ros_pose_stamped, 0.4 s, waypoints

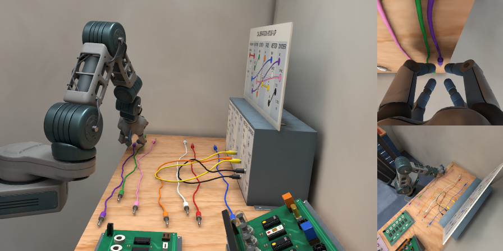R 466 333 48, 29 70 -66, -48 70 53, 34, tips 0 -27 158, 27 0 158, 0 26 157, -27 0 158. Base. Camera 87 -1054 447, 40 89 -23, 92 -39 6
pose: {position: {x: 0.4658, y: 0.3327, z: 0.0482}, orientation: {x: -0.181, y: 0.892, z: 0.345, w: 0.231}}
gripper: {position: 0.0343}
thumb: {thumb_x: 0.0000, thumb_y: -0.0269, thumb_z: 0.1579}
index: {index_x: 0.0267, index_y: 0.0000, index_z: 0.1577}
middle: {middle_x: 0.0000, middle_y: 0.0265, middle_z: 0.1573}
ring: {ring_x: -0.0267, ring_y: 0.0000, ring_z: 0.1579}
base: {forward: 0.0000, left: 0.0000, turn_left: 0.000}

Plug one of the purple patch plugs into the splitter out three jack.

pose: {position: {x: 0.4687, y: 0.3400, z: 0.0247}, orientation: {x: -0.178, y: 0.894, z: 0.340, w: 0.231}}
gripper: {position: 0.0347}
thumb: {thumb_x: 0.0000, thumb_y: -0.0273, thumb_z: 0.1577}
index: {index_x: 0.0269, index_y: 0.0000, index_z: 0.1574}
middle: {middle_x: 0.0000, middle_y: 0.0270, middle_z: 0.1575}
ring: {ring_x: -0.0273, ring_y: 0.0000, ring_z: 0.1577}
base: {forward: 0.0001, left: 0.0000, turn_left: 0.000}
